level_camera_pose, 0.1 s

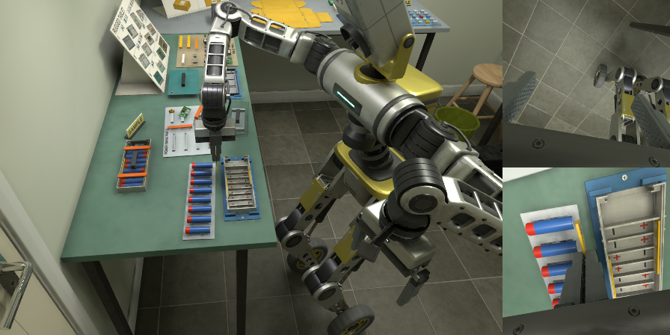R -87 724 824, -1 100 1, 99 1 13, 2. L 238 563 350, 0 100 0, -46 0 89, 110. Base. Camera 1623, 2 68 73, 100 -2 0
R478681456499600501599501513002 L559641337500600500454500589110 B500500500

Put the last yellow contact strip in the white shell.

R490681445500600500599500512000
